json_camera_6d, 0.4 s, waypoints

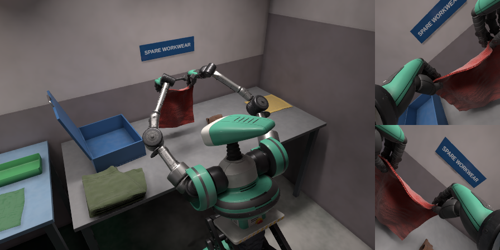R 16 -251 1542, -19 62 77, -57 -70 42, 0, tips 17 41 124, 23 54 127, 5 52 124, -13 47 122, -27 48 109. L -137 -204 1484, -9 58 81, 32 78 -53, 0, tips 15 -36 125, 22 -51 126, 3 -51 126, -12 -47 122, -28 -49 109. Base. Camera 1003, -4 -84 -55
{"right": {"position": [0.016, -0.251, 1.542], "rotation": [-0.798, 0.359, -0.483, -0.572, -0.702, 0.424], "gripper": 0.000, "thumb": [0.017, 0.041, 0.124], "index": [0.023, 0.054, 0.127], "middle": [0.005, 0.052, 0.124], "ring": [-0.013, 0.047, 0.122], "little": [-0.027, 0.048, 0.109]}, "left": {"position": [-0.137, -0.204, 1.484], "rotation": [0.943, -0.211, 0.257, 0.320, 0.785, -0.531], "gripper": 0.000, "thumb": [0.015, -0.036, 0.125], "index": [0.022, -0.051, 0.126], "middle": [0.003, -0.051, 0.126], "ring": [-0.012, -0.047, 0.122], "little": [-0.028, -0.049, 0.109]}, "base": [0.000, 0.000, 0.000]}

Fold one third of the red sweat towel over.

{"right": {"position": [0.015, -0.251, 1.542], "rotation": [-0.798, 0.360, -0.484, -0.573, -0.702, 0.424], "gripper": 0.000, "thumb": [0.020, 0.071, 0.108], "index": [0.019, 0.033, 0.117], "middle": [0.005, 0.045, 0.121], "ring": [-0.012, 0.047, 0.122], "little": [-0.027, 0.048, 0.109]}, "left": {"position": [-0.137, -0.204, 1.483], "rotation": [0.943, -0.212, 0.257, 0.321, 0.785, -0.531], "gripper": 0.000, "thumb": [0.019, -0.070, 0.108], "index": [0.018, -0.030, 0.116], "middle": [0.005, -0.041, 0.120], "ring": [-0.012, -0.047, 0.122], "little": [-0.028, -0.049, 0.109]}, "base": [0.000, 0.000, 0.000]}
